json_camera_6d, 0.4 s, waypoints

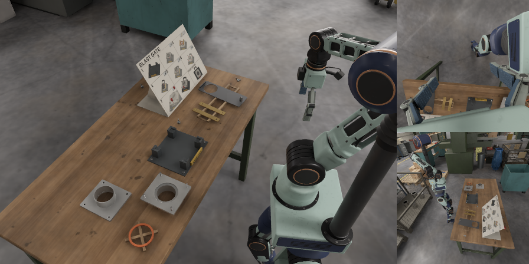R 395 -96 1251, 1 69 72, -12 71 -69, 138. Base. Camera 1140, -1 -69 -72
{"arm": {"position": [0.395, -0.096, 1.251], "rotation": [0.993, 0.080, -0.092, -0.121, 0.715, -0.689], "gripper": 0.138}, "base": [0.000, 0.000, 0.000]}

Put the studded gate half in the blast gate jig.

{"arm": {"position": [0.387, -0.097, 1.252], "rotation": [0.995, 0.062, -0.073, -0.095, 0.723, -0.685], "gripper": 0.138}, "base": [0.000, 0.000, 0.000]}
